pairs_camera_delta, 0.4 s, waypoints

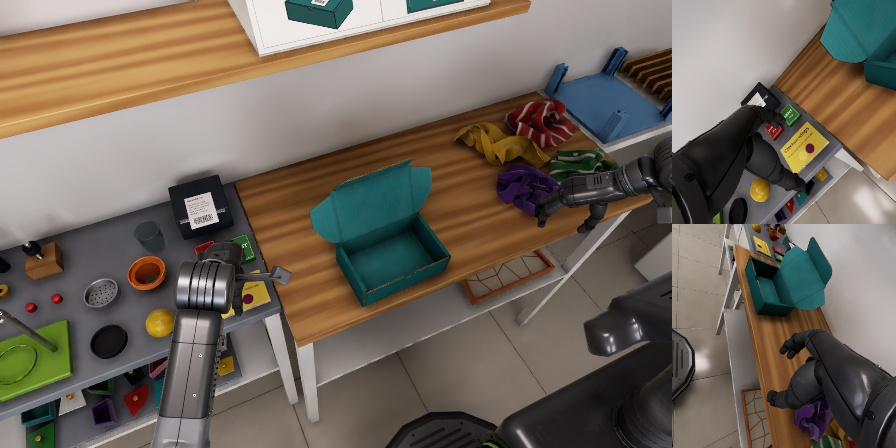R 460 -1 864, -1 59 81, -96 -24 16, 62, tips 15 8 124, 24 85 125, 6 85 125, -9 40 65, -21 39 60. L -184 110 798, -4 57 82, 15 82 -56, 96, tips 15 8 124, 24 -102 125, 6 -102 125, -10 -41 66, -21 -39 59. Base. Camera 833, 1 -59 -81

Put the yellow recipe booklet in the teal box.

R: position x=+0 y=+0 z=+1 grip=+1 thumb thumb_x=+0 thumb_y=+0 thumb_z=+0 index index_x=+0 index_y=+0 index_z=+0 middle middle_x=+0 middle_y=+0 middle_z=+0 ring ring_x=+0 ring_y=+0 ring_z=+0 little little_x=+0 little_y=+0 little_z=+0 | L: position x=-11 y=-14 z=+26 rotation rx=-0.8 ry=-7.3 rz=-12.6 grip=-1 thumb thumb_x=+0 thumb_y=+0 thumb_z=+0 index index_x=+0 index_y=+1 index_z=+0 middle middle_x=+0 middle_y=+0 middle_z=+0 ring ring_x=+0 ring_y=+0 ring_z=+0 little little_x=+0 little_y=+0 little_z=+0 | base forward=+0 left=+0 turn_left=+0.0
